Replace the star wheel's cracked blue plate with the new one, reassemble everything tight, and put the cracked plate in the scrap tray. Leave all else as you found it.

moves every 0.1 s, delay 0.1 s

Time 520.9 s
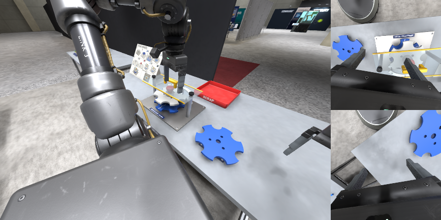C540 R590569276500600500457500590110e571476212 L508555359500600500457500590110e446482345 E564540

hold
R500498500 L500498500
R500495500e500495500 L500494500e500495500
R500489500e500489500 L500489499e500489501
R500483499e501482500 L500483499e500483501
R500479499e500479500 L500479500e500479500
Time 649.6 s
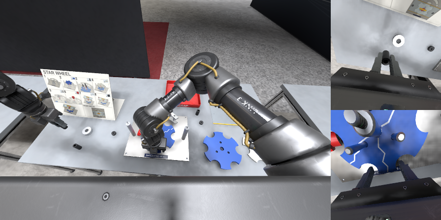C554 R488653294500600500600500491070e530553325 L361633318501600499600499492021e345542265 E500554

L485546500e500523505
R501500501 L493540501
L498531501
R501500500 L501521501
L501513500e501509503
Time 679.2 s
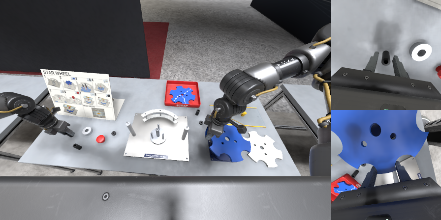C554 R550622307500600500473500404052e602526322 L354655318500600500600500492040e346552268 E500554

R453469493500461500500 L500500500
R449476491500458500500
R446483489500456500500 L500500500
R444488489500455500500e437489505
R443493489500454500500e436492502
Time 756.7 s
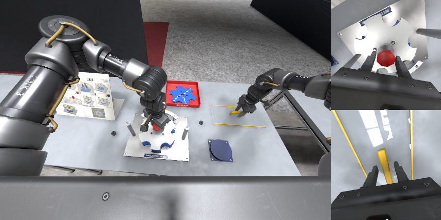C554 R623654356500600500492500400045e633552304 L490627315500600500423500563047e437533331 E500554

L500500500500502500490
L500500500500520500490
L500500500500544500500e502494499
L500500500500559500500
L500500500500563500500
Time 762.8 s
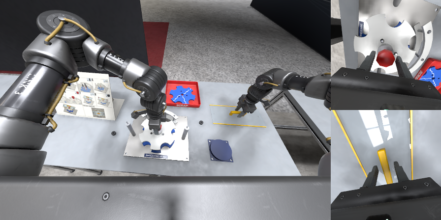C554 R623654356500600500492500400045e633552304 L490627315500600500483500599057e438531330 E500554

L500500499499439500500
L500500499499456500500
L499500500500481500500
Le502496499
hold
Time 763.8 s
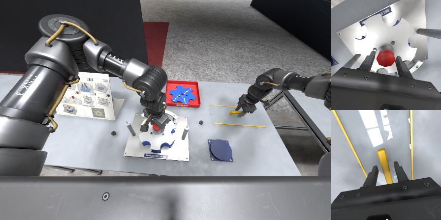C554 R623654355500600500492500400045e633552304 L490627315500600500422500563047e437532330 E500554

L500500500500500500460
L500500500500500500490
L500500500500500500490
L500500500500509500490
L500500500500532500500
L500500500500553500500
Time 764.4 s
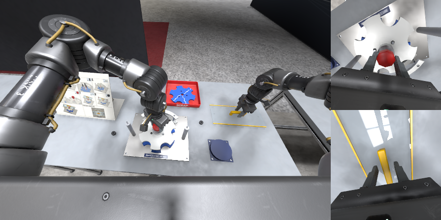C554 R623654356500600500492500400045e633552304 L490627315500600500436500576046e437532330 E500554

L500500500500561500500
L500500500500564500500e502492499
L499500500500563500500
L499500500500563500500
L499500501500564500500e503493498
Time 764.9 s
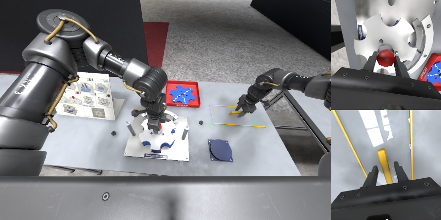C554 R623654356500600500492500400045e633552304 L490628315500600500539500592046e438530330 E500554

L500500501500564500500
L500500501500563500500
L500500501500563500500e504493498
L500500501500564500500
L500500501500563500500
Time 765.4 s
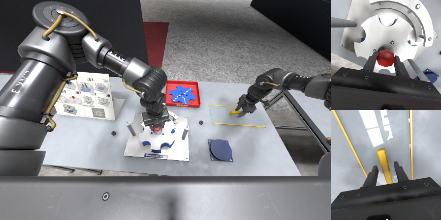C554 R623654356500600500492500400045e633552304 L490628315500600500600500505046e440526329 E500554

L500500501500563500500e503493498
L500500501500564500500
L500500501500564500500
L501500501500563500500e504493498
L501500501500563500500
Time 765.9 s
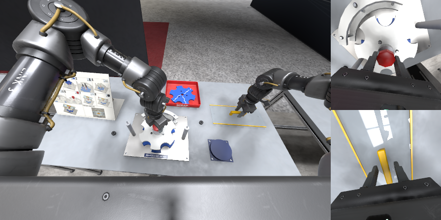C554 R623654356500600500492500400045e633552304 L490628315500600500548500412046e441523328 E500554

L501500501500563500500
L501500501500564500500e506492497
L501500501500563500500
L501500500500563500500
L501500500500563500500
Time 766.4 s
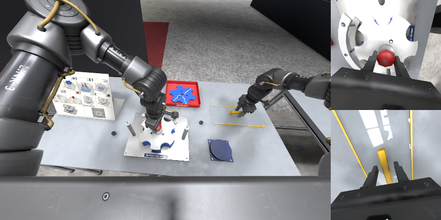C554 R623654356500600500492500400045e633552304 L490628315500600500442500419046e443519327 E500554

L501500500500563500500e506492497
L501500500500564500500
L501500500500563500500
L500500500500554500500
L500500500500532500500
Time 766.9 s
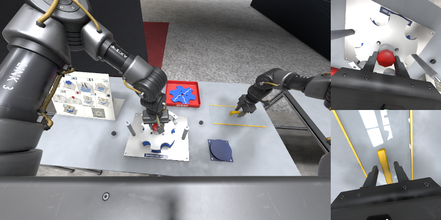C554 R623654356500600500492500400045e633552304 L490628315500600500401500512046e446516326 E500554

hold
hold
hold
L500500500500500500511
hold
hold
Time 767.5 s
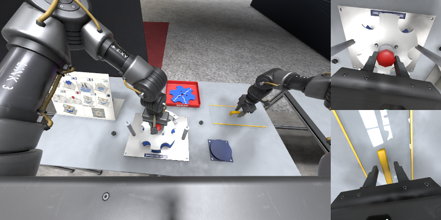C554 R623654356500600500492500400045e633552304 L490628315500600500403500522056e446516326 E500554

hold
L500500500500490500500e502498499
L500500500500467500500
L500499500500447500500
L499500499500438500500
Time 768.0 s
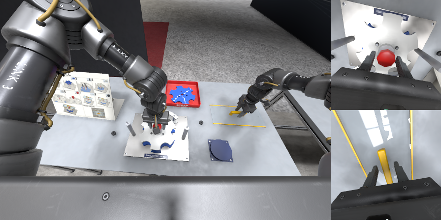C554 R623654356500600500492500400045e633552304 L490628315500600500400500493057e445517326 E500554

L500500500500437500500e496505502
L500500500500436500500
L500499500501437500500
L500500499501437500500
L500500500500437500500e497506502
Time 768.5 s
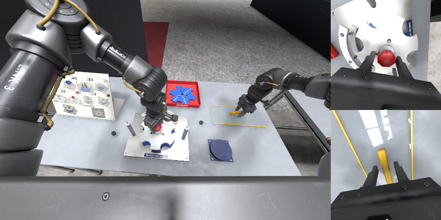C554 R623654356500600500492500400045e633551304 L490627315500600500462500408057e443520327 E500554

L500500500500436500500
L499500500500437500500
L500500499500436500500e497506502
L500499500500436500500
L500500500500437500500
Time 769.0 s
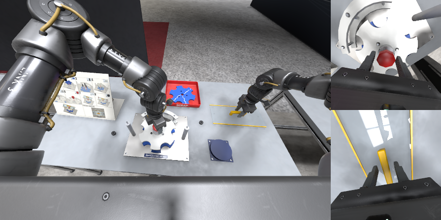C554 R623654355500600500492500400045e633552304 L490628315500600500567500426057e441523328 E500554

L500500500500437500500e496507502
L500500500500437500500
L499500500500436500500
L500500499500436500500e499505501
L500500499500437501500
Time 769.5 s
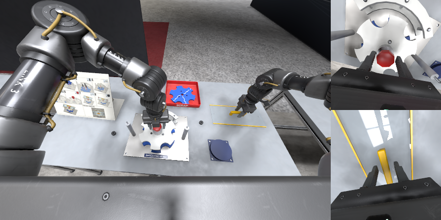C554 R623654355500600500492500400045e633552304 L490628315501600500596500528057e439527329 E500554

L500499500500437501500
L500500500500437500500
L500500500500437500500e498506501
L499500500500436500500
L500499500500437500500
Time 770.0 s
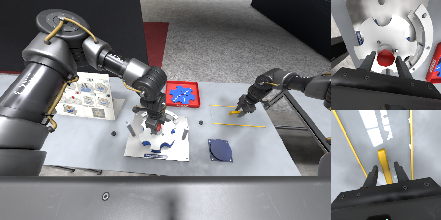C554 R623654355500600500492500400045e633552304 L490628315500600500517500599057e438530330 E500554

L500500500500437500500e498505501
L500500500500437500500
L500500500500446500500
L500500499500469500500
hold
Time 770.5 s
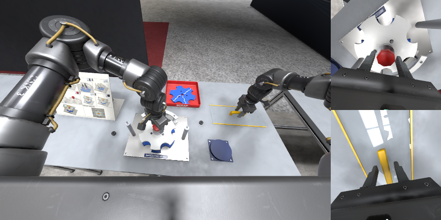C554 R623654356500600500492500400045e633552304 L490628315500600500424500566057e437533331 E500554

L500500499500499500500
hold
L499500500500500500460
L499500500500500500460
L500500500500500500460
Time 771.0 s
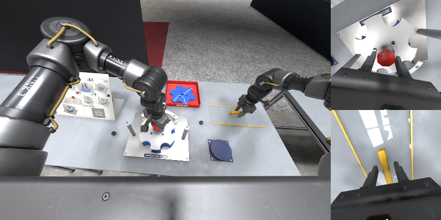C554 R623654356500600500492500400045e633552304 L490628315500600500422500563047e437533331 E500554

L500500500500500500490
L500500500500502500490
L500500500500520500490
L500500500500543500500e502493499
L500500500500558500500
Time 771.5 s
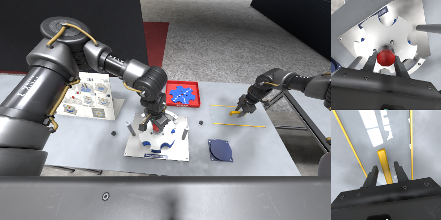C554 R623654356500600500492500400045e633552304 L490628315500600500443500582046e437532331 E500554

L500500500500562500500
L500500500500562500500
L500500500500562500500e504492498
L500500501500563500500
L500500501500563500500
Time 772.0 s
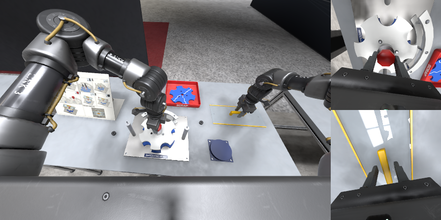C554 R623654356500600500492500400045e633552304 L490628315500600500547500588046e439529330 E500554

L500500501500563500500
L500500501500562500500e504492498
L500500501500563500500
L500500501500563500500
L500500501500563500500e504493498
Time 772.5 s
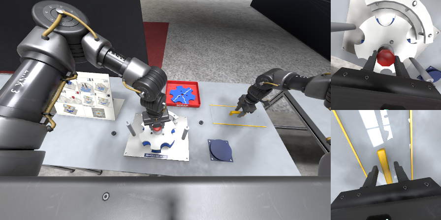C554 R623654356500600500492500400045e633552304 L490628315500600500600500498046e440526329 E500554

L500500501500563500500
L500500501500562500500
L501500501500562500500e504493498
L501500501500563500500
L501500501500563500500
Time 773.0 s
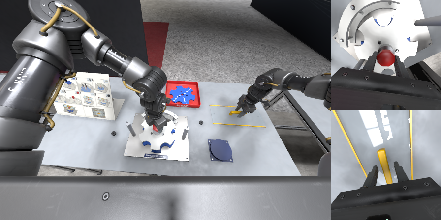C554 R623654356500600500492500400045e633552304 L490628315500600500542500409046e442522328 E500554

L501500501500562500500e503493498
L501500501500563500500
L501500501500563500500
L501500500500562500500e506492497
L501500500500556500500
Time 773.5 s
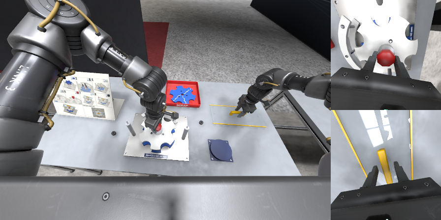C554 R623654356500600500492500400045e633552304 L490628315500600500439500421046e444519327 E500554

L501500500500549500500
L501500500500541500500
L501500500500534500500
L500500500500527500500
L500500500500521500500
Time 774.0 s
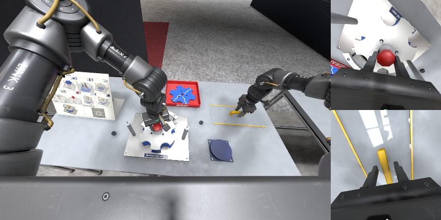C554 R623654356500600500492500400045e633552304 L490628315500600500403500474046e445517326 E500554

L500500500500513500500
L500500500500508500500
hold
hold
L500500500500503500518
hold
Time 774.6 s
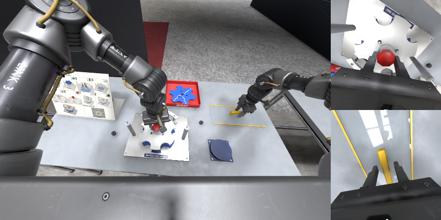C554 R623654356500600500492500400045e633552304 L490628315500600500401500483046e445517326 E500554

hold
hold
hold
L500495500e502492497
L500489499e499488496
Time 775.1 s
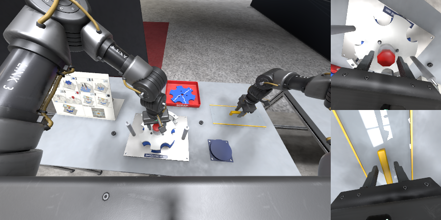C554 R623654355500600500492500400045e633552304 L490627315500600500401500485064e445516326 E500554

L500479499e495482494
L498472499500498500500e491477492
L491471501500487500500e484476491
L483476501500473500500e477482493
L475483502500460500500e470488495
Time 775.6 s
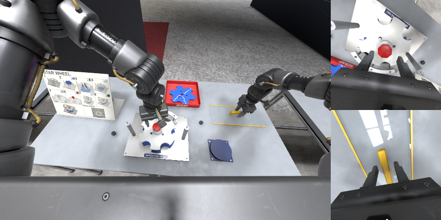C554 R623654356500600500492500400045e632552304 L486615316500600500405500468064e439506322 E500554

L471488503500452500500e467491496
L469492503499450500500e467495496
L468494502499448500500e466496495
L469495502500448500500e467497495
L468496502500447500500e467497493
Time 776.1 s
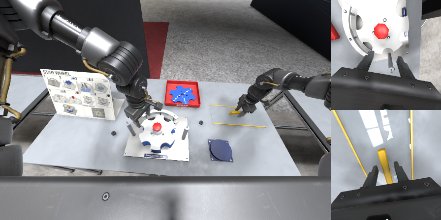C554 R623654355500600500492500400045e633552304 L471611317500600500465500406064e422503320 E500554

L469498502500448500500
L469499502500448500500
L469499503500448500500
L468499503500448500500e470500489
L469500502500449501500e472498489
